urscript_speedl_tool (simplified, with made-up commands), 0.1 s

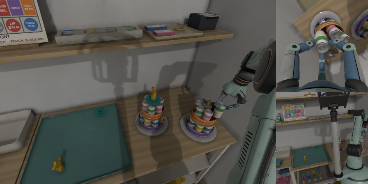R 446 479 490, -8 99 6, -73 -10 68, 38, tips 0 -27 146, 24 14 146, -23 13 147. Base. Camera 730, 0 63 78, 100 0 0

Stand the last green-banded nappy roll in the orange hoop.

speedl(in_tool([-0.006, 0.001, 0.009, 0.00, 0.00, 0.00]), a=5)
rq_move(213)
set_thumb([0.000, 0.000, 0.000])
set_index([0.000, 0.000, 0.000])
set_middle([0.000, 0.000, 0.000])
set_base([0.000, 0.000, 0.00])
